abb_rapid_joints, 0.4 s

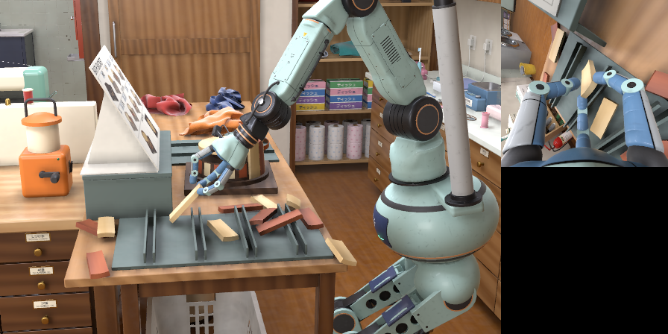R joints -27 17 117 -108 20 -57, 530 196 105, 70 4 -72, -71 -4 -70, 28, tips 0 -16 143, 24 9 146, -23 9 145. Torso joints 180. Base. Camera 464 1737 633, -4 -95 -30, -100 4 0
MoveAbsJ [-26.5,16.5,117.5,-108.3,20.5,-57.2], vmax, fine, tool0;
g_MoveTo 28.3;
Set_thumb [0.0,-15.9,143.1];
Set_index [24.1,9.2,145.6];
Set_middle [-23.2,8.7,145.3];
Set_torso [180.0];
Set_base [0.0,0.0,0.0];

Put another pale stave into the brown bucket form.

MoveAbsJ [-26.8,14.1,116.7,-99.5,19.9,-66.3], vmax, fine, tool0;
g_MoveTo 13.7;
Set_thumb [0.0,-16.6,143.4];
Set_index [11.8,6.8,141.6];
Set_middle [-11.9,6.9,141.7];
Set_base [-0.1,0.2,0.0];
